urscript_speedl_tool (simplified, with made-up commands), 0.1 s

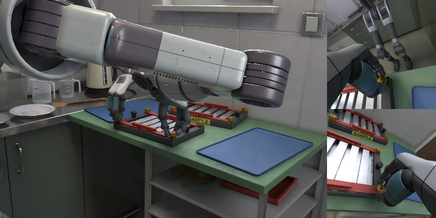R 42 418 1203, -1 100 2, 87 0 50, 18, tips 22 39 153, 29 79 155, 6 76 153. L -178 418 1385, 2 100 -1, 37 0 93, 18, tips 22 -38 153, 30 -77 155, 6 -76 154. Base. Camera 477, 1 27 96, 100 -2 0

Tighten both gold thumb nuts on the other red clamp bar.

right: speedl(in_tool([0.003, -0.010, 0.007, 0.00, 0.01, 1.60]), a=5)
right: rq_move(249)
right: set_thumb([-0.003, 0.009, -0.005])
right: set_index([0.000, 0.000, 0.000])
right: set_middle([0.000, 0.000, 0.000])
left: speedl(in_tool([0.000, 0.000, 0.000, 0.03, -0.01, 1.69]), a=5)
left: rq_move(249)
left: set_thumb([0.000, 0.012, 0.007])
left: set_index([0.000, 0.000, 0.000])
left: set_middle([0.000, 0.000, 0.000])
set_base([0.000, 0.000, 0.00])
